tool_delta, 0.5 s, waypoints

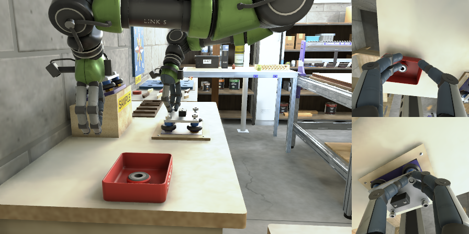R -17 223 1043, 2 100 0, 44 -1 90, 7, tips 0 -13 144, 12 11 146, -12 11 146. L -170 165 612, 0 100 0, 0 0 100, 32, tips 0 25 145, 12 -25 146, -12 -25 147. Base. Camera 291, 0 24 97, 100 0 0

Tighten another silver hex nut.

R503501499502500623493t500513494i500490496m500489495 L500500500t500500500i500500500m500500500 B500500500
